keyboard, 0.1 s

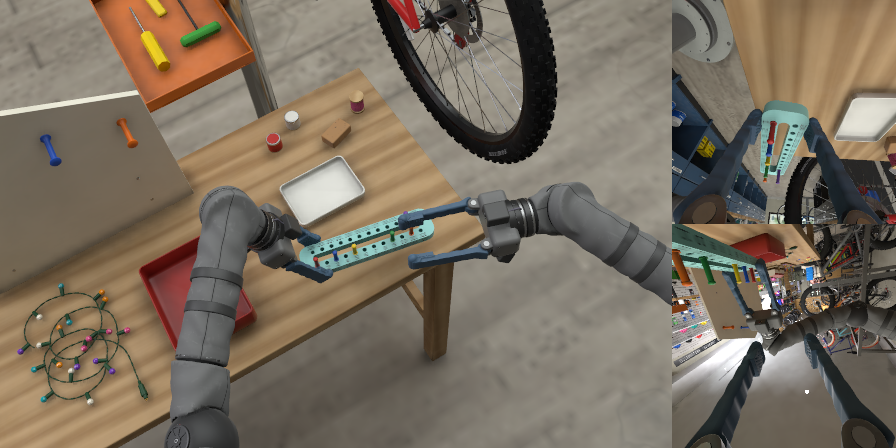R 12 1023 519, -98 0 -17, 17 0 -98, 56. L -162 1142 555, 41 90 13, -31 0 95, 58. Camera 1245, -10 87 48, 99 11 0

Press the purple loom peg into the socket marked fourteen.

R> z4 L> d7 f19 w3 q3 x9
